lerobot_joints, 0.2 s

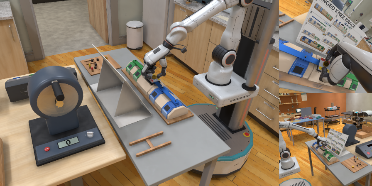R joints 2 -11 128 -14 30 3, 550 -2 92, 0 1 -100, 99 -12 0, 17, tips 24 40 154, 24 94 157, 9 62 105, -14 57 94, -30 56 85. Torso joints 321. Base. Camera 1108 1013 825, -34 -73 -59, -91 41 2
{"j1.pos": 1.5, "j2.pos": -10.8, "j3.pos": 128.1, "j4.pos": -13.9, "j5.pos": 30.0, "j6.pos": 2.5, "grip.pos": 12, "thumb_x.pos": 23.9, "thumb_y.pos": 39.6, "thumb_z.pos": 154.5, "index_x.pos": 24.1, "index_y.pos": 93.5, "index_z.pos": 156.6, "middle_x.pos": 8.8, "middle_y.pos": 61.6, "middle_z.pos": 105.1, "ring_x.pos": -13.8, "ring_y.pos": 56.9, "ring_z.pos": 93.9, "little_x.pos": -29.9, "little_y.pos": 55.9, "little_z.pos": 84.7, "t1.pos": 320.6, "forward.pos": 0.0, "left.pos": 0.0, "turn_left.pos": 0.0}

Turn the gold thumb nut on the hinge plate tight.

{"j1.pos": 4.8, "j2.pos": -10.2, "j3.pos": 127.4, "j4.pos": 2.0, "j5.pos": 30.5, "j6.pos": -21.4, "grip.pos": 12, "thumb_x.pos": 24.0, "thumb_y.pos": 39.1, "thumb_z.pos": 154.1, "index_x.pos": 23.6, "index_y.pos": 93.1, "index_z.pos": 156.4, "middle_x.pos": 8.7, "middle_y.pos": 61.9, "middle_z.pos": 105.4, "ring_x.pos": -13.9, "ring_y.pos": 56.7, "ring_z.pos": 94.1, "little_x.pos": -29.5, "little_y.pos": 56.0, "little_z.pos": 84.8, "t1.pos": 320.6, "forward.pos": 0.1, "left.pos": 0.0, "turn_left.pos": 0.0}
